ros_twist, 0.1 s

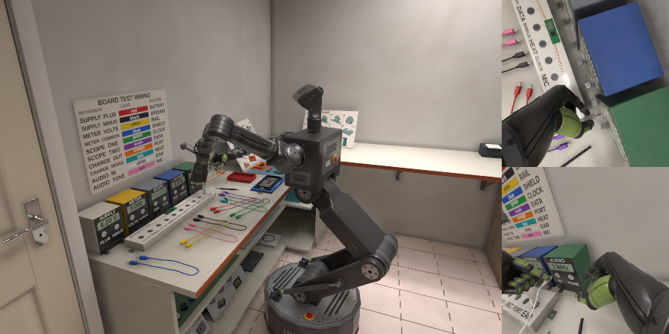R 543 134 115, -5 82 -57, 95 23 23, 12, tips 15 28 124, 15 66 125, 6 43 74, -10 41 66, -22 39 60. L 521 283 93, 50 -55 -67, 16 -70 69, 2, tips 16 -34 125, 16 -57 125, 7 -45 64, -10 -43 56, -22 -42 51. Base. Camera -583 1337 665, 56 -77 -32, -81 -58 -2

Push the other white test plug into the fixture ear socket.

right_twist: {linear: {x: 0.000, y: 0.000, z: 0.000}, angular: {x: 0.00, y: 0.00, z: 0.00}}
right_gripper: {position: 0.012}
right_thumb: {thumb_x: 0.000, thumb_y: 0.000, thumb_z: 0.000}
right_index: {index_x: 0.000, index_y: 0.000, index_z: 0.000}
right_middle: {middle_x: 0.000, middle_y: 0.000, middle_z: 0.000}
right_ring: {ring_x: 0.000, ring_y: 0.000, ring_z: 0.000}
right_little: {little_x: 0.000, little_y: 0.000, little_z: 0.000}
left_twist: {linear: {x: 0.017, y: -0.006, z: -0.020}, angular: {x: -0.02, y: 0.03, z: -0.05}}
left_gripper: {position: 0.000}
left_thumb: {thumb_x: -0.009, thumb_y: -0.013, thumb_z: -0.007}
left_index: {index_x: 0.000, index_y: 0.000, index_z: 0.000}
left_middle: {middle_x: 0.000, middle_y: 0.000, middle_z: 0.000}
left_ring: {ring_x: 0.000, ring_y: 0.000, ring_z: 0.000}
left_little: {little_x: 0.000, little_y: 0.000, little_z: 0.000}
cmd_vel: {linear: {x: 0.000, y: 0.000}, angular: {z: 0.00}}
